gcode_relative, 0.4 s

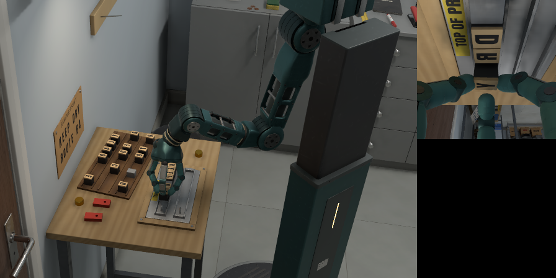R 168 386 61, -31 30 -90, -93 -31 22, 18, tips 0 -22 152, 18 10 152, -8 5 148. Base. Camera -946 1174 1239, 62 -53 -58, -61 -79 7

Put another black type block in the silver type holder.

G91 G1 X3.5 Y-2.6 Z-12.6 A0.0 B0.0 C-1.0 S3.8
